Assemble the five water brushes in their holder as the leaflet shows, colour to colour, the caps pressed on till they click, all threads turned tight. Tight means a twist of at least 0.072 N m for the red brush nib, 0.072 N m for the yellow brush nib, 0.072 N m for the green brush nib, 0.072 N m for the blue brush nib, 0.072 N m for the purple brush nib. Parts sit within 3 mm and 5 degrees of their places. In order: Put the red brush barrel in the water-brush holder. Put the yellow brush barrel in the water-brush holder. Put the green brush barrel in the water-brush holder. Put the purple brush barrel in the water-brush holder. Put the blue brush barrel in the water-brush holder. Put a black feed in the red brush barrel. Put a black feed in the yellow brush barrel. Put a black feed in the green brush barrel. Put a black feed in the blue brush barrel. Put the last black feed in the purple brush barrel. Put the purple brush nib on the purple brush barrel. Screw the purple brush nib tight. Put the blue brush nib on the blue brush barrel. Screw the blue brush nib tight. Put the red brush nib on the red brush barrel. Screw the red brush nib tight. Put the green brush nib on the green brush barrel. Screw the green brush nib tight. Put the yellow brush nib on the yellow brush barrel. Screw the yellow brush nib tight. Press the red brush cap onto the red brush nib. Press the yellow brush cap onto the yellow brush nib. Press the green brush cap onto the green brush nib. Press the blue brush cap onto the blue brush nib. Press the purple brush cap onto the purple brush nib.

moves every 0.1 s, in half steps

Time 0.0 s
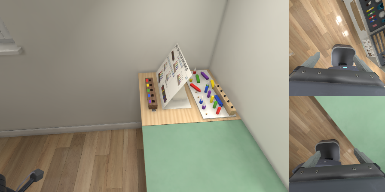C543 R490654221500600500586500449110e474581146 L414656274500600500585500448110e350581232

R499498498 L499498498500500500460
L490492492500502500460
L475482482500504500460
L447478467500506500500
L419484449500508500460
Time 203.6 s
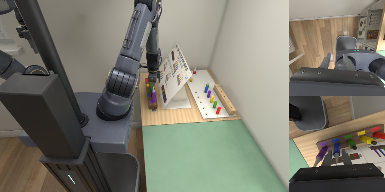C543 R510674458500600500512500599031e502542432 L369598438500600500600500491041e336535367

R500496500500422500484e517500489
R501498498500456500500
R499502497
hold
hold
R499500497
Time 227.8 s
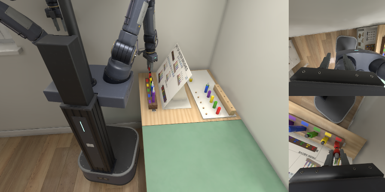C543 R506667501500600500443500582021e501533481 L368598511500600500599500485041e331535442

R500500500500496500500
R500504500500468500500
R501506498500440500500
R501510498500426500500
R500512500500428500500e531514495
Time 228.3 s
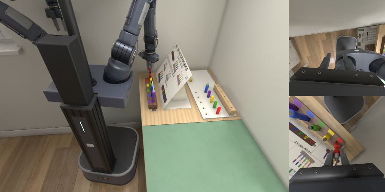C543 R507668501500600500418500557021e504534481 L368598511500600500599500485041e331535442

R500518500500450500500e529518502
R501520498500474500500e519518514
R498522499e509516526
R498520499500504500500
R501512498500534500500
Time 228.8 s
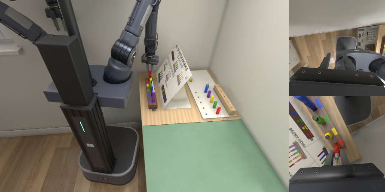C543 R506673502500600500407500536021e508538485 L368598511500600500599500485041e331535442

R501504498501568498500
R501504498500598500500
R501504498500616500500
R501504498500622500500
R501504498500620500500
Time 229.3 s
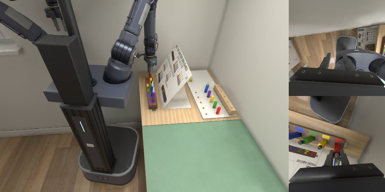C543 R507673501500600500466500594021e504538488 L368598511500600500599500485041e331535442

R501504498500622500500
R501504498500622500500
R499504498500624500500
R499504498500622500500
R499504498500624500500
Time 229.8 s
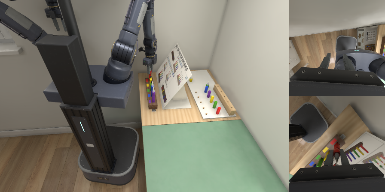C543 R507674501500600500568500573021e500538492 L368598511500600500599500485041e331535442

R499504498500624500500e478504523
R499504498500624500500
R499504498500622500500
R499504498499622502500
R499504498499622502500
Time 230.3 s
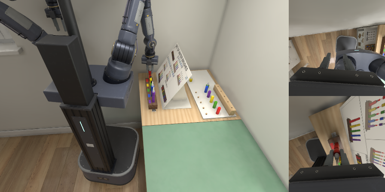C543 R506674501500600500598500482021e494538496 L368598511500600500599500485041e331535442

R498504499500624500500
R498504499500622500500
R498504499499622502500e462514535
R500504500499624502500
R500504500500624500500
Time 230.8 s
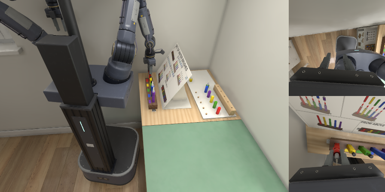C543 R506674501500600500517500402021e485540503 L368598511500600500599500485041e331535442

R498504499500622500500
R500504500500624500500
R500504500500624500500
R501504498500622500500e461528532
R501504498500622500500
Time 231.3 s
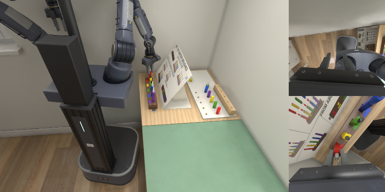C543 R506674502500600500420500441021e473545511 L368598511500600500599500485041e331535442

R501504498500622500500
R501504498500624500500e468526524
R501504498500624500500
R501504498500624500500
R501504498500622500500e477524520
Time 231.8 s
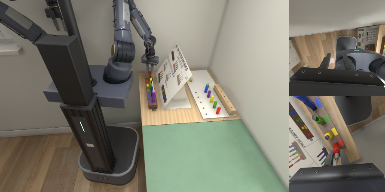C543 R507674502500600500411500545021e466550516 L368598511500600500599500485041e331535442

R501504498500622500500
R501504498500622500500
R501504498500622500500e471532520
R501504498500606500500
R501504498500580500500
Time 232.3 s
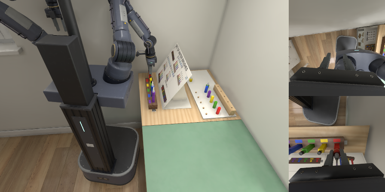C543 R507674501500600500494500600021e460556520 L368599511500600500599500485041e331535442

R501504498500546500500
R501504498500520500500
hold
hold
R501504498500500500510
hold
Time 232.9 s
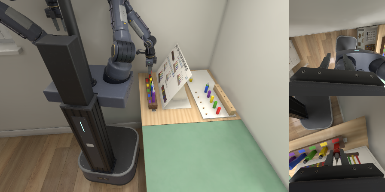C543 R507674501500600500515500599021e459556520 L368598511500600500599500485041e331535442

hold
hold
R500500500500494500500e493506502
R498498499500466500500e496502501
R498498499500434500500
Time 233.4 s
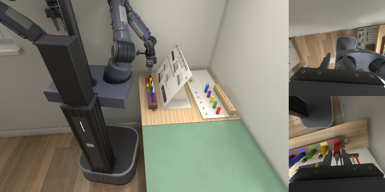C543 R507675501500600500511500599031e459557520 L368598511500600500599500485041e331535442

R500498500500406500500
R501500498500392500500e512488493
R501500498500386500500
R500498500502382501500e516486490
R500498500502382501500
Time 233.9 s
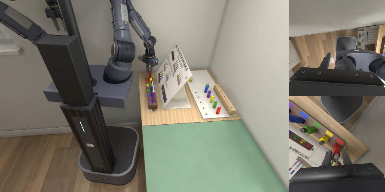C543 R507675502500600500420500560031e462554518 L368598511500600500599500485041e331535442

R499498498500384500500
R501500498500382500500e518484489
R501500498500380500500
R501498498500382500500
R499498498500382500500e526480483
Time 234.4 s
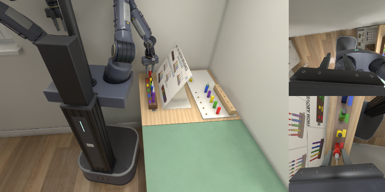C543 R506674502500600500409500459031e468549514 L368598511500600500599500485041e331535442

R499498498500382500500
R499500498500384500500e531482482
R501500498500382500500
R501498498500384500500
R501498498500382500500
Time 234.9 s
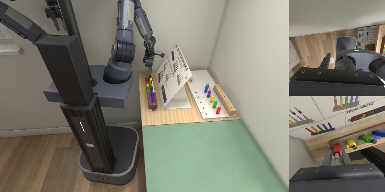C543 R506674502500600500483500401031e477543508 L368598511500600500599500485041e331535442

R499498496499384502500e539484474
R499500498499384502500
R501500498500384500500
R501498498500382500500
R501498498500382500500
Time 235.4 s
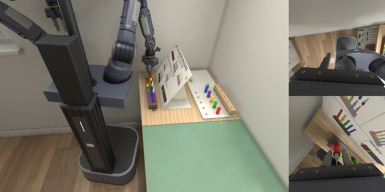C543 R506674501500600500585500447031e488539501 L368598511500600500599500485041e331535442

R501498498500384500500e527494479
R501498498500384500500
R501500498500384500500
R501500498500384500500
R501498498500382500500
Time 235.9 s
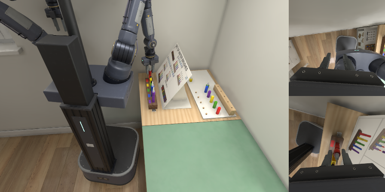C543 R507674501500600500586500550031e496538496 L368598511500600500599500485041e331535442

R500498500500388500500
R500498500500404500500
R501496498500426500484e507498492
R501498498500458500500
R499500498500484500500
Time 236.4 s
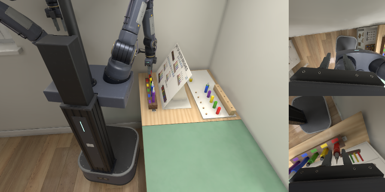C543 R507674501500600500529500596031e499538493 L368598511500600500599500485041e331535442

hold
hold
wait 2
R501500498500500500490
R501500498500506500500
R501500498500534500500
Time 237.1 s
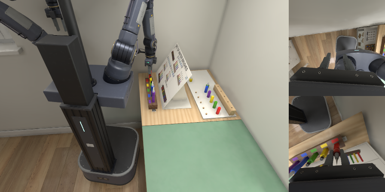C543 R507674501500600500531500595021e499538493 L368598511500600500599500485041e331535442

R499500498500566500500
R499500498500592500500
R499500498500612500500
R499502498500616500500e478504518
R498502499500616500500
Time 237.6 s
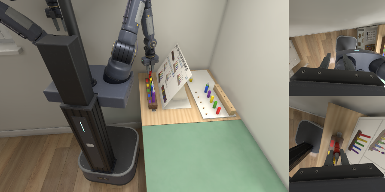C543 R507674501500600500595500532021e495538496 L368598511500600500599500485041e331535442

R498502499500618500500
R499502498499616502500
R499502498499616502500e469508526
R498502499500616500500
R498502499500618500500
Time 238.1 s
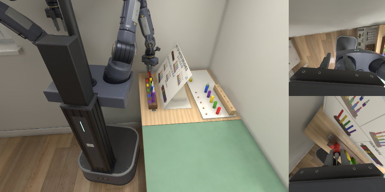C543 R506674501500600500580500440021e487540501 L368598511500600500599500485041e331535442

R499502498500616500500e456516535
R501502498500616500500
R500502500500616500500
R500502500500614500500
R501502498500618500500e457524531
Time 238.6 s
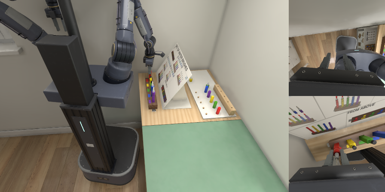C543 R506674502500600500475500403021e476544509 L368598511500600500599500485041e331535442

R501502498500618500500
R501502498500618500500
R501502498499618502500e466524523
R501502498499616502500
R501502498498618499500
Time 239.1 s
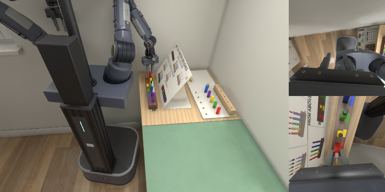C543 R507674502500600501406500467021e467550515 L368599511500600500599500485041e331535442

R499502498498616499500
R499502496500616500500e478520516
R499502496500620500500
R499502496499616502500
R499502496499618502500e484518512
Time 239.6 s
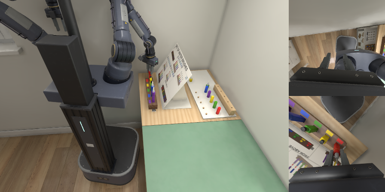C543 R507674502500600501434500575021e462554518 L368598511500600500599500485041e331535442

R499502496499618502500
R499502498499612502500
R499502498499598502500e488514511
R499502498499578502510
R499502498500546500500
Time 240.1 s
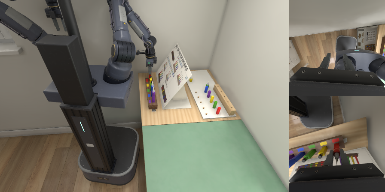C543 R507674501500600500515500599021e458558520 L368598511500600500599500485041e331535442

R499502498500520500500
hold
R501500498499500502500
hold
hold
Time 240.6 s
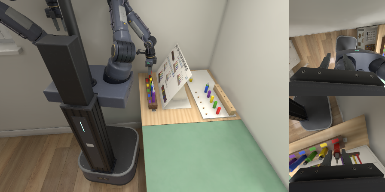C543 R507675502500600500519500598031e458558521 L368598511500600500599500485041e331535442

R499498498500500500500
hold
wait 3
R501500498
R503502497
hold
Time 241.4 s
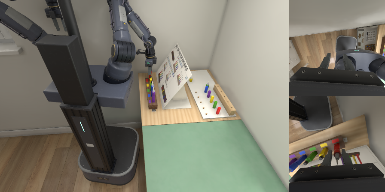C543 R507675501500600500519500598031e458558521 L368598511500600500599500485041e331535442

hold
hold
R500498500500466500500
R500498500500430500500e503494497
R500500500500406500500
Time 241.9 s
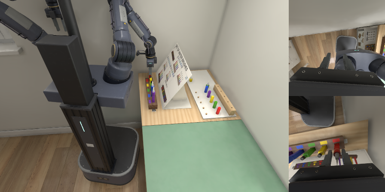C543 R507675501500600500494500600031e459557520 L368598511500600500599500485041e331535442

R501500498500392500500e510490495
R501500498500384500500
R501498498500380500500e513488491
R498498499502382501500
R499500498502382501500e517486491
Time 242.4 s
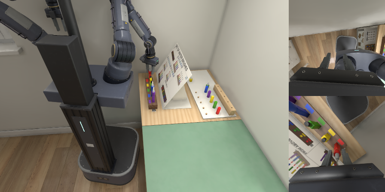C543 R507675502500600500411500546031e463554518 L368598511500600500599500485041e331535442

R501500498500382500500
R501500498500380500500
R498498499500380500500e521482487
R499498498500382500500
R499500498500382500500e523484486
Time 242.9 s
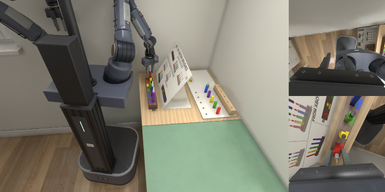C543 R506675502500600500418500443031e468549515 L368598511500600500599500485041e331535442

R501500498500384500500
R501498498500382500500
R501498498500382500500e534482479
R499500496500382500500
R499500496500382500500
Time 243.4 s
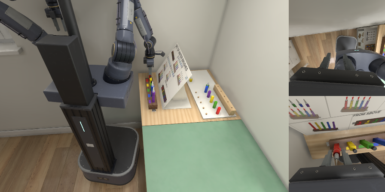C543 R506675501500600500512500401031e477544510 L368598511500600500599500485041e331535442

R501500498500384500500e539484476
R501500498500382500500
R501498498500380500500
R501498498500382500500
R501500498500382500500
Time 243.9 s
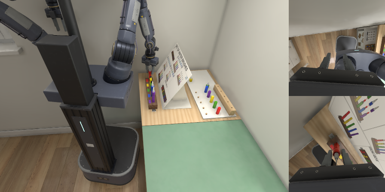C543 R507675501500600500593500464031e488540502 L368598511500600500599500485041e331535442

R501500498500384500500
R501498498500384500500
R501498498500382500500
R500500500500384500500
R500500500500386500500
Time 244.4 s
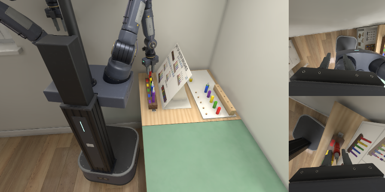C543 R507675501500600500576500565031e496539496 L368598511500600500599500485041e331535442

R501498498500402500500e507498492
R501496498500424500484
R499498498500458500500
hold
R501502498500498500500
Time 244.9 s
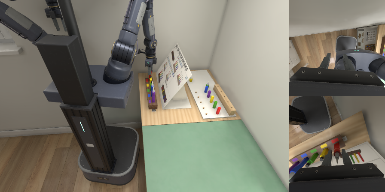C543 R507675501500600500529500596025e498539494 L368598511500600500599500485041e331535442

R500500500
hold
hold
hold
R499500498501500498490
hold
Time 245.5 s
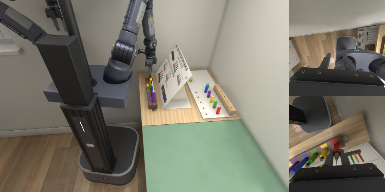C543 R507675501500600500529500596021e498539495 L368598511500600500599500485041e331535442

hold
hold
R501500498500534500500
R501500498500568500500
R501500498500594500500
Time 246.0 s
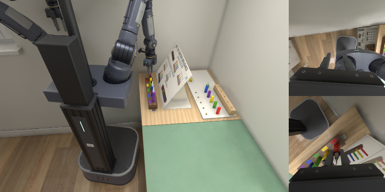C543 R507675501500600500557500582021e497539495 L368598511500600500599500485041e331535442

R501500498500606500500
R500500500500614500500
R500500500500612500500
R501500498501612498500e470506524
R501500498501612498500
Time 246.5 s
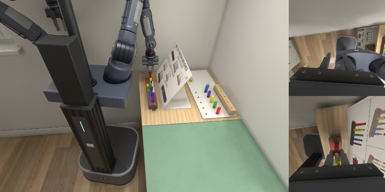C543 R507675501499600500600501503021e492539499 L368598511500600500599500485041e331535442

R500500500500614500500
R500500500498612499500
R500500500498612499500
R501502498501614498500e457518531
R501502498501614498500
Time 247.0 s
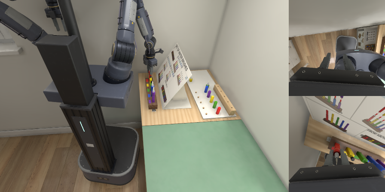C543 R506675501499600500543501410021e481543507 L368598511500600500599500485041e331535442

R501502498500614500500
R502502499498612499500
R502502499498614499500e461522526
R501502498499614498500
R501502498499612498500
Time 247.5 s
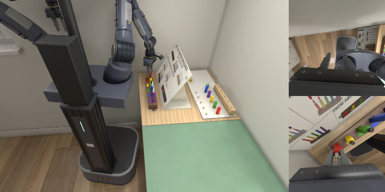C543 R506675502500600500444500417021e471548513 L368598511500600500599500485041e331535442

R501502496500614500500e473520519
R501502496500616500500
R501502496498614499500
R501502496498614499500
R501502496500616500500e481518515
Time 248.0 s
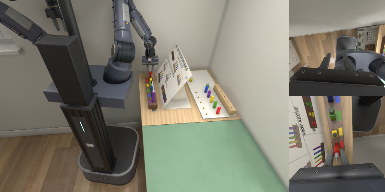C543 R507675502500600500400500508021e465552517 L368598511500600500599500485041e331535442

R499502496500614500500
R499502496498612499500
R499502496498610499500e484514510
R499500496500600500500
R499500496500586500500e489512507
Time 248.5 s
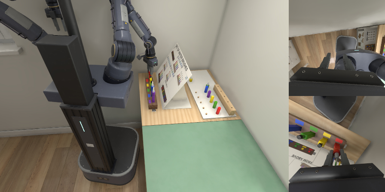C543 R507675502500600501450500586021e462555519 L368598511500600500599500485041e331535442

R499500496500570500500
R499500496498552499500
R499500496498540499500
R499500496500530500500
R499500498500518500500
